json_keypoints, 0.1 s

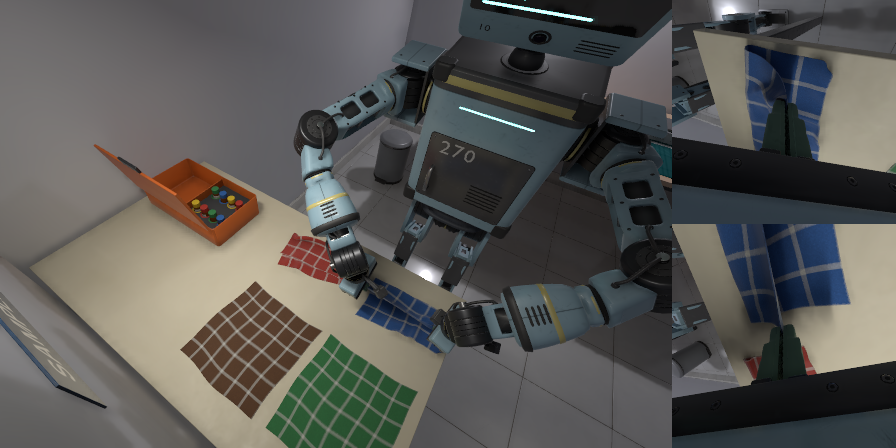R 405 -113 65, -35 13 -93, 94 1 -35, 2. L 407 111 70, -35 -14 -92, 93 -18 -33, 2. Base. Camera 855 31 831, -58 -33 -74, -54 84 6
{"right": {"points": [447.1, -128.0, 176.2, 394.9, -112.6, 68.7, 415.3, -112.4, 61.1]}, "left": {"points": [449.3, 127.5, 181.0, 416.9, 108.7, 66.4, 396.7, 112.5, 73.6]}, "base": [0.0, 0.0, 0.000]}

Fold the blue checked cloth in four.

{"right": {"points": [447.3, -127.8, 176.5, 396.1, -112.5, 68.6, 414.8, -112.3, 61.6]}, "left": {"points": [450.1, 127.2, 180.8, 416.2, 108.8, 66.8, 397.7, 112.4, 73.4]}}
